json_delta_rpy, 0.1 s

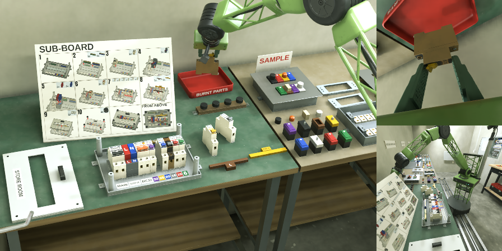R 1017 -332 124, 30 -47 -83, 84 54 0, 45. Base. Camera 176 1213 1165, 40 -68 -61, -84 -54 5

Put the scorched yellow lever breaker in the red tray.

{"arm": {"position": {"x": 3.4, "y": -4.1, "z": -1.5}, "grip": 0.34}}
